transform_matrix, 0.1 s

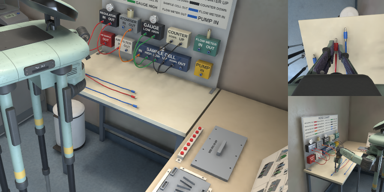R 481 347 56, -4 29 -96, 98 19 1, 11. Base. Camera -470 -1130 984, 62 57 -54, 71 -70 8
matrix: -0.184 0.982 -0.042 0.481 0.939 0.189 0.287 0.347 0.289 0.014 -0.957 0.056; gripper: 0.011
base: 0.000 0.000 0.000

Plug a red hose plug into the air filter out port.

matrix: -0.061 0.998 0.018 0.502 0.955 0.053 0.291 0.335 0.290 0.035 -0.957 0.065; gripper: 0.000
